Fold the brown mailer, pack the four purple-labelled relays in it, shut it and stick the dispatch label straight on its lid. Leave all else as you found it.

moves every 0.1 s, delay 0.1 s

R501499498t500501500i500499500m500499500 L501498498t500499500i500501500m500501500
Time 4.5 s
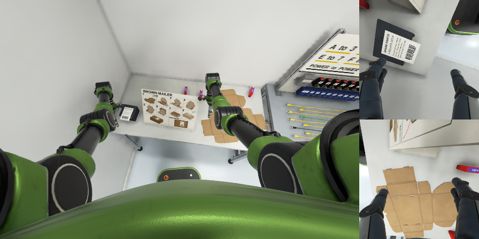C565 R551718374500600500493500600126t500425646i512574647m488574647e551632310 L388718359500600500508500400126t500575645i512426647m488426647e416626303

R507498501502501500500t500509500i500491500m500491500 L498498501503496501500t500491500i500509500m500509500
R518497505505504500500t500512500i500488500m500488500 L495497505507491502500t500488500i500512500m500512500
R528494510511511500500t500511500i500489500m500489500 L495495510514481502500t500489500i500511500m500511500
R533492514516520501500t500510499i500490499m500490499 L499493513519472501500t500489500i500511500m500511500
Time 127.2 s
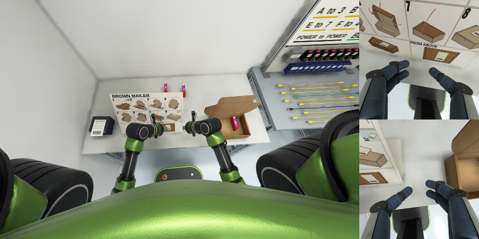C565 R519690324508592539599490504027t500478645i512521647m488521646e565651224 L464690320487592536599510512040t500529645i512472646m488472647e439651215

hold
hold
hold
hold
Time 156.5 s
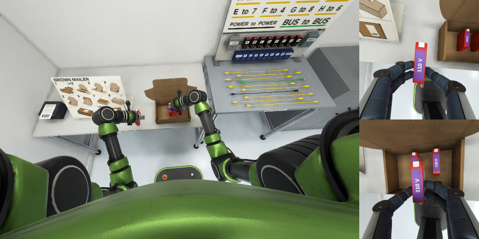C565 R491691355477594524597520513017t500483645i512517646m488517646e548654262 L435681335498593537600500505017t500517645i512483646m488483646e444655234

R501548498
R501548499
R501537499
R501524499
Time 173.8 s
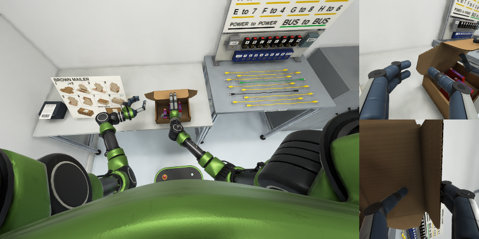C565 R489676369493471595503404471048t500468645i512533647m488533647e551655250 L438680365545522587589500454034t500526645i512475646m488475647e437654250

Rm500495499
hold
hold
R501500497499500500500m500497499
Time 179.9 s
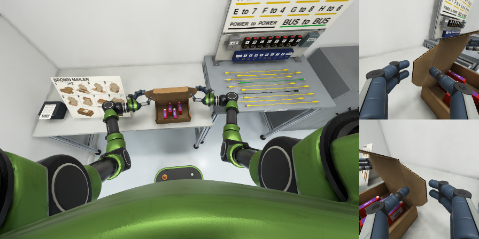C565 R524684384429521567569500573036t500473646i512526647m488526647e558650278 L445683378560521578579500439037t500527645i512474646m488474647e430650268

Rt500505500i500495500m500495500 Lt500495500i500504500m500505500
Rt500505500i500495500m500495500 Lt500495500i500504500m500505500
Rt500505500i500495500m500495500 Lt500495500i500504500m500505500
Rt500505500i500495500m500494500 Lt500495500i500504500m500505500
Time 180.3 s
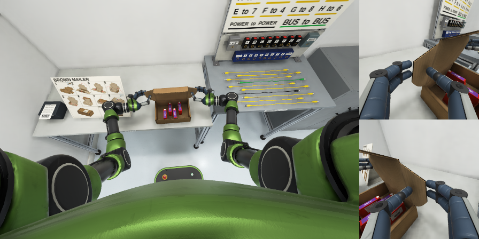C565 R524684384429521567569500573026t500479646i512521647m488521647e558650278 L445683378560521578579500439026t500522645i512478646m488479647e430650268

Rt500505500i500495500m500494500 Lt500495500i500504500m500505500
Rt500505500i500495500m500494500 Lt500495500i500504500m500505500
Rt500505500i500495500m500494500 Lt500495500i500504500m500505500
Rt500506500i500495500m500497500 Lt500495500i500504500m500505500
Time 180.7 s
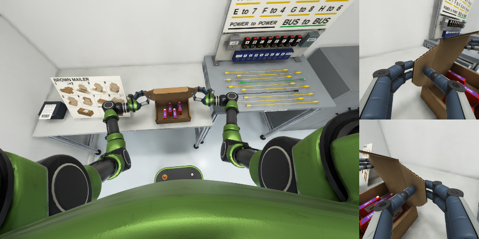C565 R524684384429521567569500573014t500484646i512515647m488515647e558650278 L445683378560521578579500439016t500516645i512483646m488485647e430650268

Rt500500499i500495500m500499500 Lt500501500i500504500m500501500
Rt500499499i500495500m500500499 Lt500501500i500504500m500500499
Ri500495500 Li500504500
Ri500494500 Li500505500
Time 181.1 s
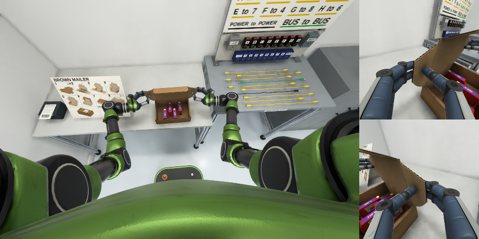C565 R524684384429521567569500573010t500486645i512510647m488514648e558650278 L445683378560521577579500439011t500515646i512487646m488486647e430650268

Rt500504499i500497499m500495499 Li500505500
Rt500511496i500493496m500489497 Li500505500
Rt500518492i500489493m500485494 Li500505500
Rt500518491i500488493m500486493 Lt500496498i500502499m500503499
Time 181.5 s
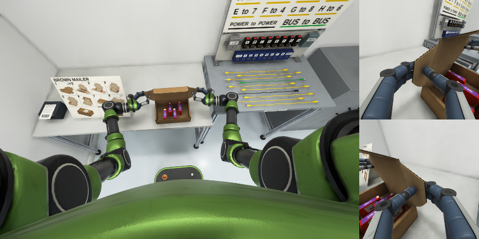C565 R524684384429521567569500573006t500486645i512506646m488512647e558650278 L445683378560521577579500439009t500515646i512492647m488485646e430650268

Ri500488494m500487494 Lt500488495i500507496m500508497
Rt500515493i500488494 Lt500482492i500511494m500513495
Lt500483492i500513493m500513494
L499499499t500485493i500513493m500512495
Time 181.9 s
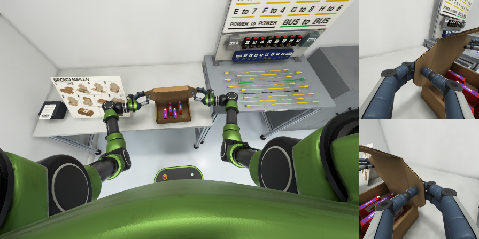C565 R524684384429521567569500573000t500490643i512505645m488509645e558650278 L445684378560521577579500439002t500510644i512494646m488489645e430650268

Li500514493
hold
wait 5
R501499498500501500500
R500499496500504500500 L500500497500496500500
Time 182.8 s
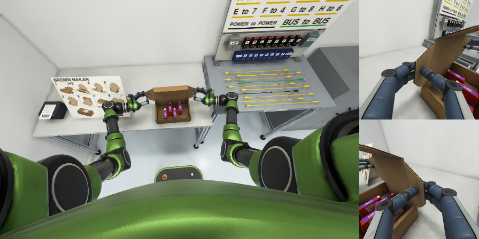C565 R524684384429521567569500573000t500490643i512505645m488509645e558650278 L445684378560521577579500439001t500510643i512495646m488490645e430650268

R500500493501508500500 L502500494501492500500
R498500489501513501500 L504500489501486500500
R496501484501517501500 L506501485501482499500
R493501479502519502500 L511501481502481499500
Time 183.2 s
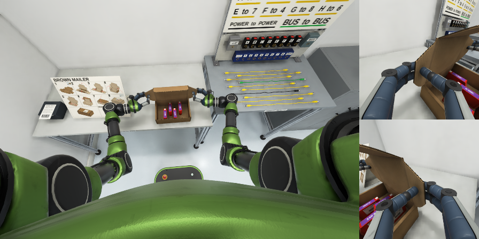C565 R524684383434520572574500568000t500490643i512505645m488509645e557652272 L446684377555520581583500444001t500510643i512494646m488489645e432652263

R488502475503518502500 L516502478503482498500
R483503474504516502500 L522503477504484498500
R478504475504514503500t500511495i500487494m500487495 L526504479505486498500t500490496i500514493m500512495
R474504477505513503500 L529505482506487499500
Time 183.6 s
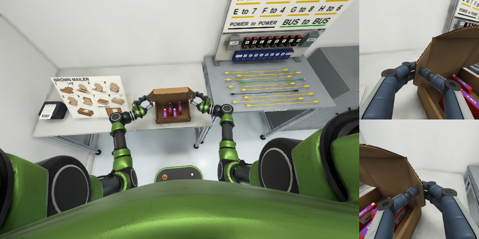C565 R521684377450517585586500551000t500492642i512506645m488509645e553655255 L450684371537518591593500463000t500507642i512494646m488490645e439655247

R473506479505512503500 L530507485506487499500
R478512478505510502500t500512494i500486493m500491496 L525511483505490499500t500489494i500515492m500507497
R486517477504506501500 L518517480504493499500
R492523476t500514493i500487495m500493497 L510522478t500487493m500504498
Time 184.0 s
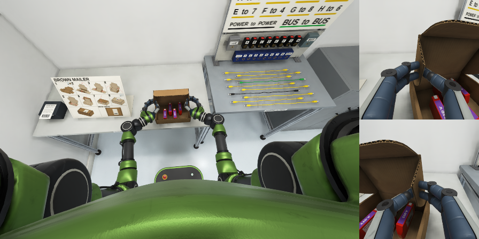C565 R514686371463511592593500537000t500490644i512506645m488506644e552655243 L458686366522511597597500478000t500509644i512494645m488494644e443655235

R496526477501500500500 L506526479i500513495
R498529480 L504528481501501500500
R499530483500499500500i500483493m500493497 L503529484i500515494m500503499
R499527487501499500500 L502526488501501500500i500517492
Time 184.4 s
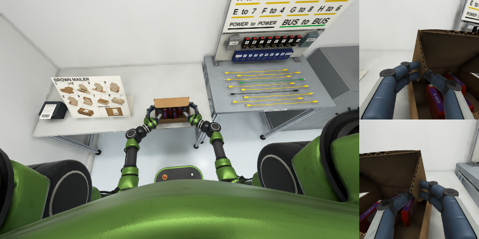C565 R513693364466508594594500534000t500491644i512509646m488506645e552654239 L460694360519508598598500481000t500510644i512492645m488494643e443654230

R499522491i500481491 L502520491
R499514494 L502512495
L502506497
hold
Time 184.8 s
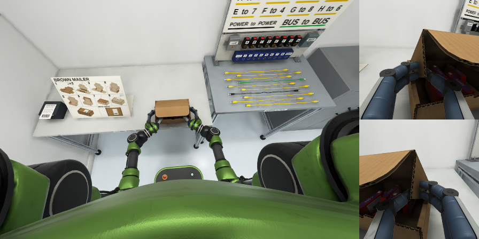C565 R513701360467506594594500534000t500491644i512508646m488506645e552654239 L460701356519507598598499481000t500509644i512493645m488493644e443654231

L502501499500501501500
L502500499
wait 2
Lt500493497i500509497m500502499
Lt500500501i500501500m500500501
Lt500502500i500499500m500498500
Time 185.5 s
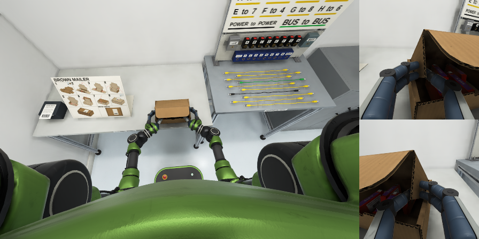C565 R514701360466506594594500534000t500491644i512508646m488506645e552654239 L460701356519507598598500481000t500509644i512493645m488493644e443654231

Lt500503500i500497500m500497500
Lt500503499i500497499m500496499
Ri500484493 Lt500508500i500491500m500491501
Lt500517501i500481500m500482502
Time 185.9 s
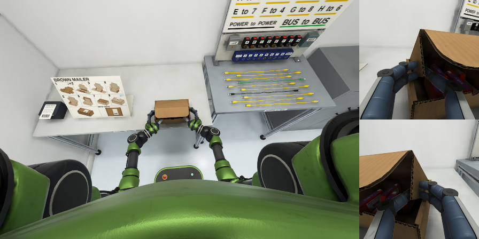C565 R513701360466506594594500534000t500491644i512507645m488506645e552654239 L460701356519507598598500481007t500513644i512487645m488490644e443654231

R498501499 Lt500522501i500471500m500475502
Lt500518501i500474499m500475501
Li500489500m500481500
Li500500501m500494500
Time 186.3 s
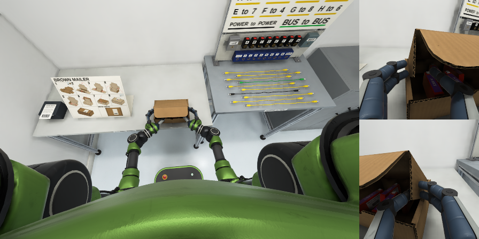C565 R513701360466507594594500534000t500491644i512506645m488507645e552654239 L460701356520507598598500480050t500533645i512463646m488468646e443654231

Li500505501m500502500
hold
hold
L500500494
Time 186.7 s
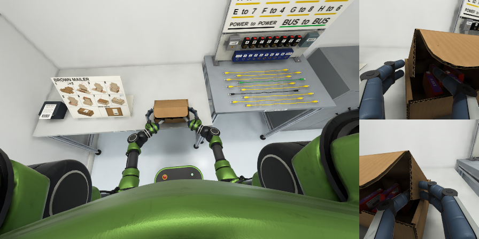C565 R513701360466507594594500534000t500491644i512506645m488507645e552654239 L460701356520507598598500480057t500537645i512463646m488462646e443654231

L501500485
R499501499500499500500 L502498470499500501500
L504493457498501504500
L509487448496501510500
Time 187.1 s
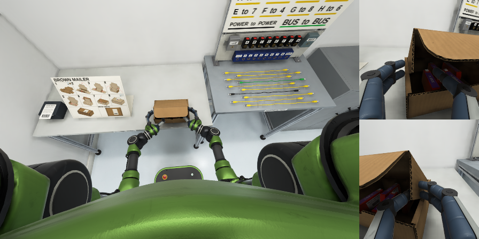C565 R513701360466507594594500534000t500491644i512506645m488507645e552654239 L461702352520507598598500480056t500537645i512464646m488463646e444654227

L515481447493502516500
L521475454490502522500
L526470467488503526500
L528466479487503529500
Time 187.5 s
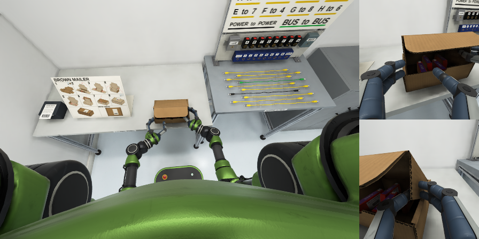C565 R513701360466506594594500534000t500491644i512506645m488507645e552654239 L465697335520518596596515478056t500537645i512464646m488463646e445648207

L528463493486503530500
L527463504486503531500
L525464516486502531500
L524467528487501531500
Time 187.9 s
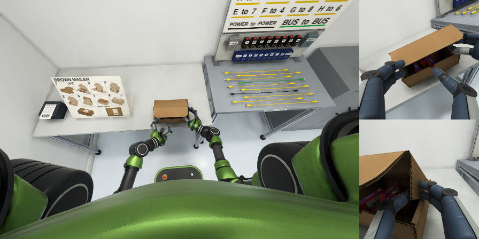C565 R513701360466506594594500535000t500491644i512506645m488507645e552654240 L475686330514539591585542469056t500537645i512464646m488463646e432646202

L520473539487500529500
L516486545489500525500
L511499542491500518500
L506510530
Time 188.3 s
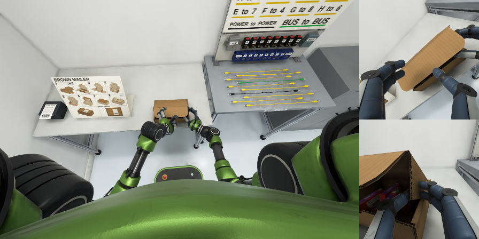C565 R513701360466506594594500535000t500491644i512506645m488507645e552654239 L482677341500554584566563460056t500537645i512464646m488463646e434653225

Rt500515492i500486494m500493497 L501513518498500504500
L499513509
L499510506
L499506503t500501500
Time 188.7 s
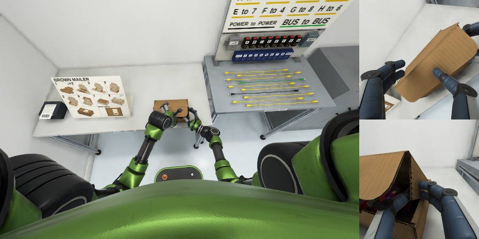C565 R513701360465506594594500535000t500491644i512506645m488507645e552654239 L484680349495557582560567457056t500537645i512464646m488463646e439655236

hold
hold
hold
Rt500509496i500491497m500496499 Lt500501501
Rt500502500i500498500m500499500
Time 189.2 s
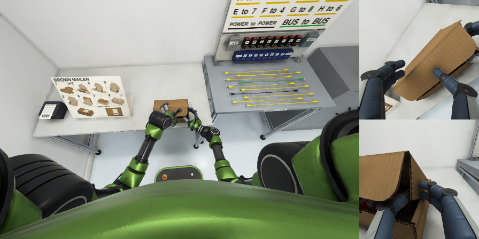C565 R513701360465506594594500535000t500490644i512506646m488507645e552654239 L484682350495557582560567457056t500537645i512464646m488463646e439655236

Rt500499500i500501500m500501500
Rt500498500i500502500m500502500
Rt500497499i500503499m500504499 Lt500502500
Rt500493500i500509500m500508500
Rt500484501i500520500m500517501
Ri500518501m500516501
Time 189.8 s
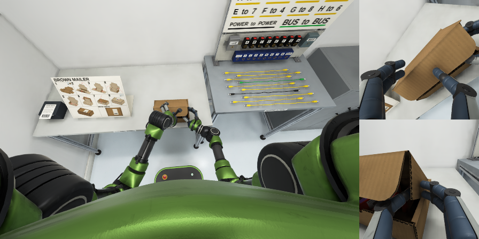C565 R513702360465507593594500535011t500485644i512512646m488513645e552654239 L484682350495557582560567457056t500537646i512464646m488463646e439655236

Rm500512501
Rt500495500
hold
Rm500502500
hold
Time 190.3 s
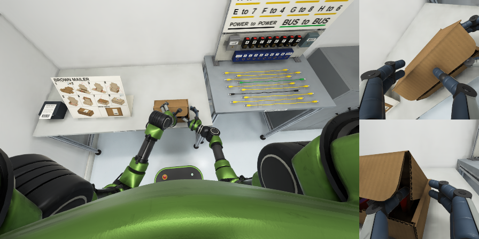C565 R513702360465507593594500535040t500471645i512528646m488527646e552654239 L484682350495557582560567457056t500537646i512464646m488463646e439655236

hold
R500499495
R500499486
R506496476498501499500
R517488469493502498500
R527477476486504496500
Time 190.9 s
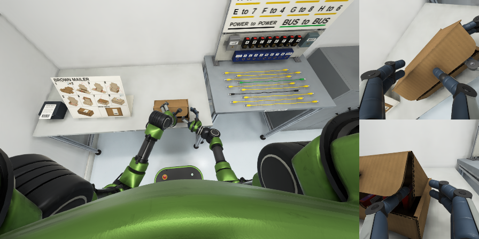C565 R513701356465507593594500535040t500471645i512528646m488528646e552654235 L484682350495557582560567457056t500537646i512464646m488463646e439655236

R533467495478505494500 Lt500502500
R530461518471506493500
R519461539465505494500
R506464551462504495500
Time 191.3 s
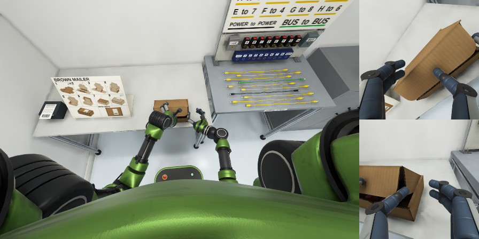C565 R523693353470530591595502531040t500471645i512528646m488528646e550652226 L484682350495557582560567457057t500538646i512464646m488463646e439655237

R493470557461503497500
R482477556463503499500 Lt500501500
R470486551467502501500
R460494546471502503500
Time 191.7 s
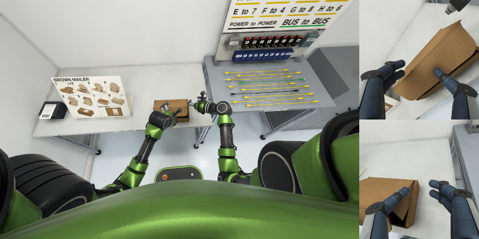C565 R521682372475570567596511524040t500471645i512528646m488528646e551655257 L484682350495557582560567457057t500538645i512464646m488463646e439655236

R454499543474502504500 L500500500500500500500
R451503541476501505500
R449508536478501505500 Lt500501500
R447514529482500505500 Lt500500501
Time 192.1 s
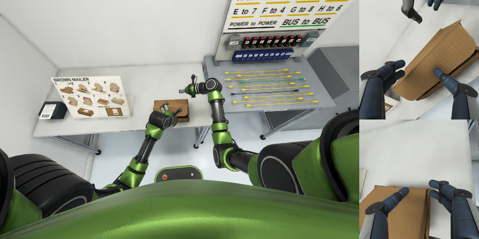C565 R508683385473585546596521518040t500471645i512528646m488528646e549651278 L484682350495557582560567457057t500538645i512464646m488463646e439655236

R445520520486500504500 Lt500500501
R444525512489499504500
R445529507491499504500
R452536503493499504500 Lt500500499
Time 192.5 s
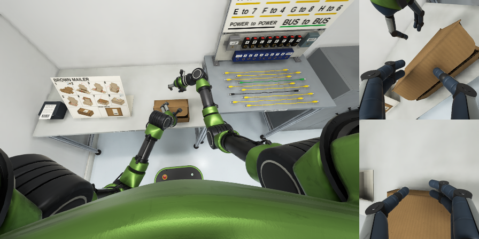C565 R490689394469591529595529513040t500471645i512528646m488528646e542642295 L484682350495558582560567456057t500538646i512464646m488463646e439655236

R466545498495499503500
R480549491 L500500499
R492541484
R499527482
